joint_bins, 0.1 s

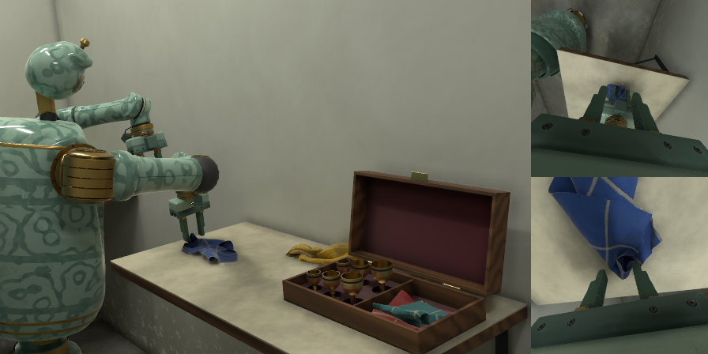R joints 89 -8 -93 65 104 -93 11, 507 122 37, 8 10 -99, -100 -3 -9, 42. L joints 113 63 -92 112 137 -101 -7, 469 254 208, 5 -24 -97, 100 3 4, 39. Torso joints 262. Base. Camera -373 -1504 586, 57 80 -21, 80 -59 -8

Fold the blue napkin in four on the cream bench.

130 129 129 131 131 126 130 96 128 128 128 128 128 128 128 91 128 128 128 128
